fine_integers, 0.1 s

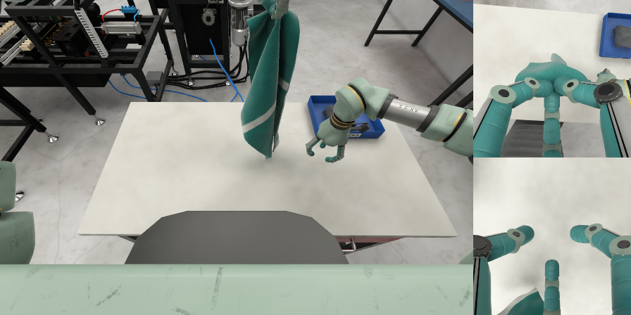R 485 -292 929, 0 0 -100, -91 41 0, 46, tips 0 -31 146, 27 16 146, -26 15 146. L 517 -69 1349, 42 0 -91, 51 -83 23, 1, tips 0 11 144, 5 -5 142, -6 -4 143. Base. Head 0 57. Camera 97 -3 1506, 54 0 -84, 0 -100 0
48505,-29208,92917,-17100,26332,25,4560,0,-3107,14623,2693,1553,14639,-2624,1503,14613,51678,-6907,134909,28250,8615,6208,72,0,1120,14412,464,-463,14234,-622,-389,14272,0,0,0,2,10000

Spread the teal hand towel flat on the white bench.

48492,-29221,92923,-17098,26331,23,4554,0,-3041,14639,2704,1571,14639,-2658,1510,14622,49894,-2868,133193,28386,8569,5858,1588,0,-910,13144,-1644,970,12353,1700,1004,12325,1,21,2,-1,9996
